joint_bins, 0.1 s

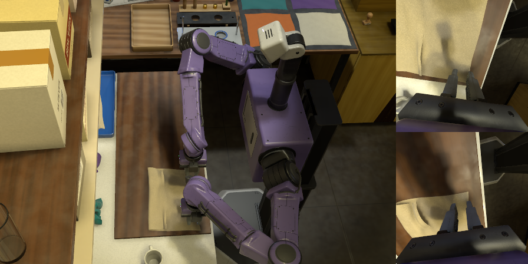R joints 125 -1 64 106 -39 -69 22, 336 82 28, 0 0 -100, -100 4 0, 23. L joints 135 81 44 139 62 101 -68, 347 272 27, 0 0 -100, -100 4 0, 23. Torso joints 742. Base. Camera 494 979 1540, -11 -58 -81, -99 10 6

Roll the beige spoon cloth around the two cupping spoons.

127 128 129 128 127 127 129 62 128 128 128 128 128 128 128 62 128 128 128 128
